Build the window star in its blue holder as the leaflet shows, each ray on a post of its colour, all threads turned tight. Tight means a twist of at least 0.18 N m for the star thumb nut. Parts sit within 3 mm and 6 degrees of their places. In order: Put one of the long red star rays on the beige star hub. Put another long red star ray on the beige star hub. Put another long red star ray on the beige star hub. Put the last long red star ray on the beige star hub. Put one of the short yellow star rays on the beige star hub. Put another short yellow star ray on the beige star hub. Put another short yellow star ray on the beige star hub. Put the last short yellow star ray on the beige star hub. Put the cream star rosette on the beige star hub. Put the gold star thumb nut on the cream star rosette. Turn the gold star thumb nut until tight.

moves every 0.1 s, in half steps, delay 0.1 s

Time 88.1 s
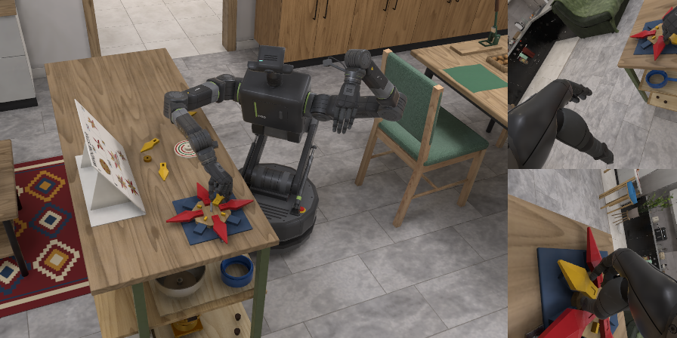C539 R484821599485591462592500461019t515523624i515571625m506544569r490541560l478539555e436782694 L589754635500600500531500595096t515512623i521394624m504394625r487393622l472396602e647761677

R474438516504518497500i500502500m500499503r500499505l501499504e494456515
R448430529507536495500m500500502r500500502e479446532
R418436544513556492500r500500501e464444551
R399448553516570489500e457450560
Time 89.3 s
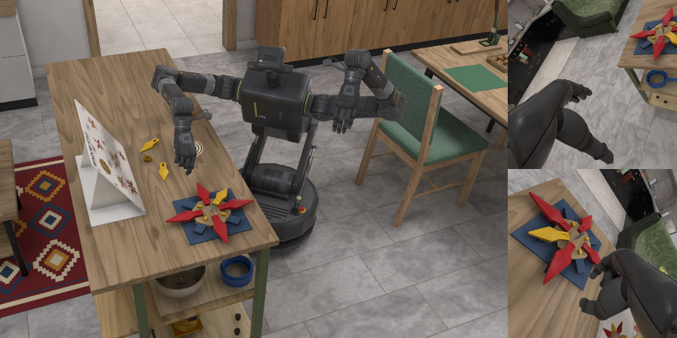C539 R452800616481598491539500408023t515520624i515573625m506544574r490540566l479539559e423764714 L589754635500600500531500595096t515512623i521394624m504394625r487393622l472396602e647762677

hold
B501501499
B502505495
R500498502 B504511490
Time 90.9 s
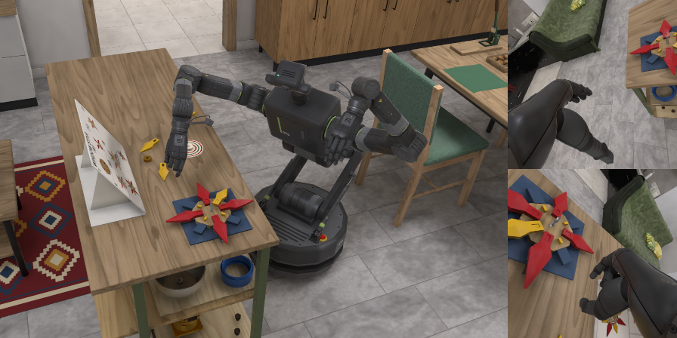C539 R445800612479598498508500400023t515520624i515573625m506544574r490540566l479539559e446764715 L580753587500600500559500581096t515512623i521394624m504394625r487393622l472396602e649761613

B531566438
B531567438
B531567438
B532568437
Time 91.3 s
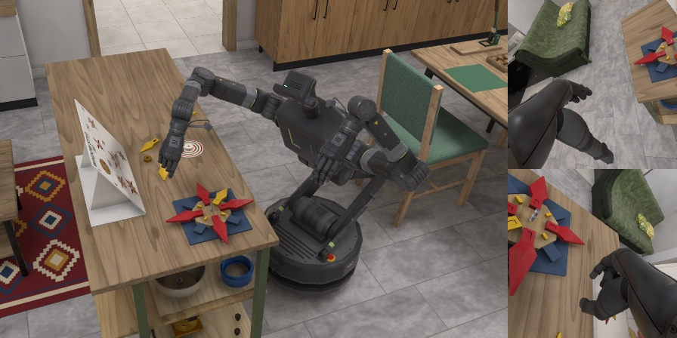C539 R440800611479598502490500400023t515520624i515573625m506544574r490540566l479539559e460764712 L569754561500600500573500568096t515512623i521394624m504394625r487393622l472396602e641762575

B532567438
B532566438
B531565439
B530563441
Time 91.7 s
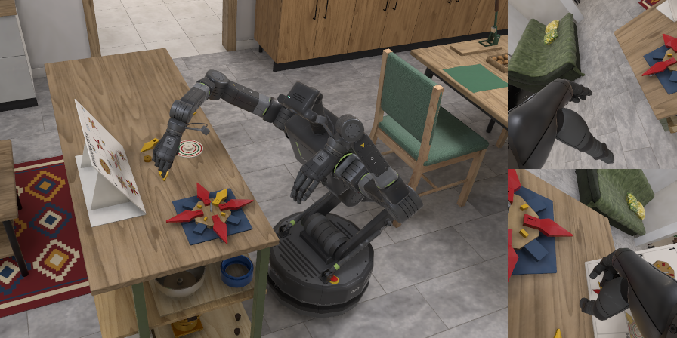C539 R435800611480598506472500404023t515520624i515573625m506544574r490540566l479539559e473764706 L552754538500600500584500554096t515512623i521394624m504394625r487393622l472396602e626761538

B527559445
B526557447
B525554450
B523550454
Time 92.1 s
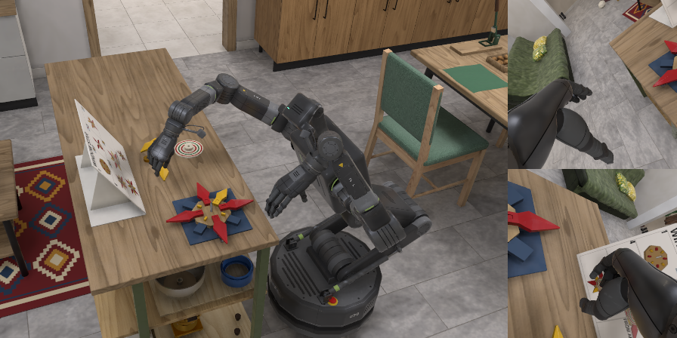C539 R431800612481598509457500410023t515520624i515573625m506544574r490540566l479539559e484764699 L534753521500600500592500539096t515512623i521394624m504394625r487393622l472396602e607761508

B520546458
B518542462
B516536467
B513530473
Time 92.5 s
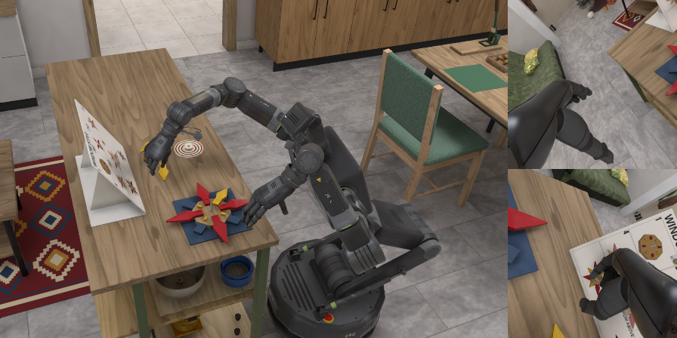C539 R428800613482598511446500416023t515520624i515573625m506544574r490540566l479539559e492764693 L519754510500600500596500528096t515512623i521394624m504394625r487393622l472396602e589761487

B511525477
B508519482
B506513488
B503507494
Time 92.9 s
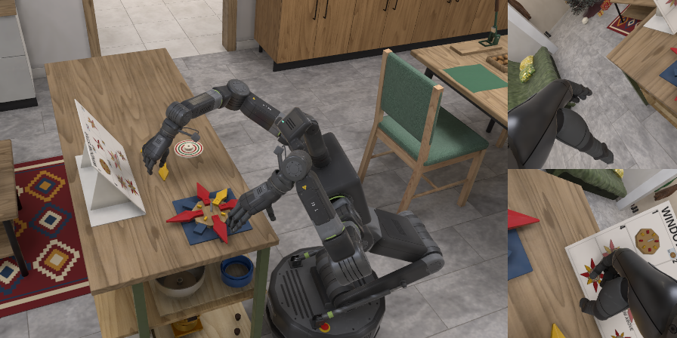C539 R426800613483598512441500419023t515520624i515573625m506544574r490540566l479539559e496764689 L511754505500600500598500522096t515512623i521394624m504394625r487393622l472396602e578761477

hold
hold
hold
hold
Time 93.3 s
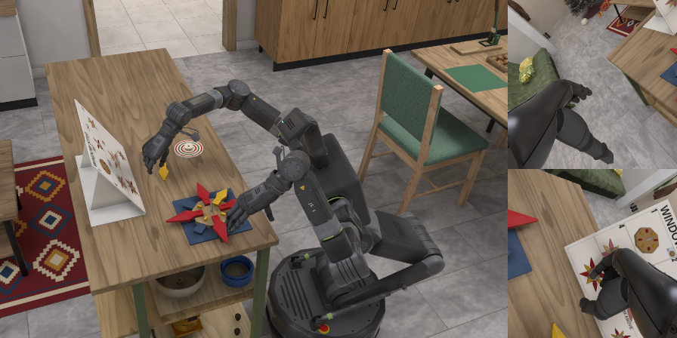C539 R426800614483598512440500420023t515520624i515573625m506544574r490540566l479539559e496764688 L510753505500600500598500521096t515512623i521394624m504394625r487393622l472396602e576761476

hold
R501502518498510498500
R501508540495524495500 L503496504
R499516567492540491500
